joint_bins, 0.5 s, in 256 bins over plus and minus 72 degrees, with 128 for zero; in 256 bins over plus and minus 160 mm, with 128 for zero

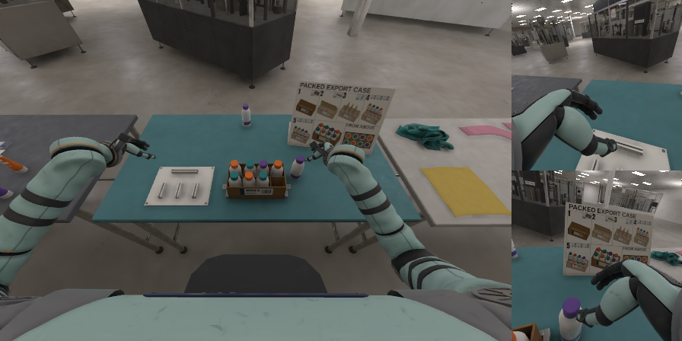R joints 16 29 -18 117 36 -92 111, 495 -207 174, 37 44 -82, 77 -64 0, 44, tips 13 11 105, 20 67 106, 5 68 106. L joints 4 58 0 126 59 -84 111, 447 349 242, 39 -43 -82, -74 -67 0, 44, tips 13 -11 105, 20 -67 105, 5 -68 105. Torso joints 407. Base. Head 0 53. Camera 70 1 650, 59 0 -80, 0 -100 0

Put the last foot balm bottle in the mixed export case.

128 126 125 124 123 133 127 140 128 128 128 128 128 128 128 128 128 128 128 128 128 128 128 128 139 128 128 128 128 128 128 128 128 128 128 128 128 128 128 128
